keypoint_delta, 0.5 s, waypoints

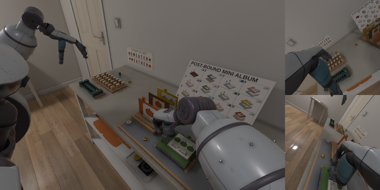R 70 486 415, -2 100 3, -48 -3 88, 3, tips 23 40 134, 27 71 136, 9 56 79. L -423 270 823, 0 100 0, -76 0 -65, 119, tips 21 14 152, 30 -130 154, 6 -130 154. Base. Camera 1353, -2 55 83, 100 3 0

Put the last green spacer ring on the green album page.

R502502500498500504502500496t502512494i502490494m500500500 L500500500 B500500500
